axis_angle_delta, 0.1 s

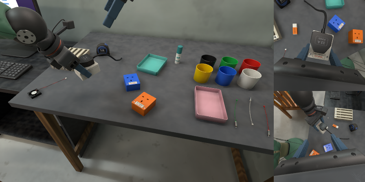R 561 143 316, 1 57 -82, 96 21 15, 76. L 570 267 121, 41 -31 -86, -65 -76 -3, 60. Camera 141 14 433, 73 9 -67, 13 -99 0

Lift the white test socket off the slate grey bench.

right position: 0.1 0.1 -1.2; rotation: 0.84 -0.33 -0.43 0.1
left position: 0.0 -2.0 1.7; rotation: -0.09 -0.25 -0.96 9.4; gripper: 5.0
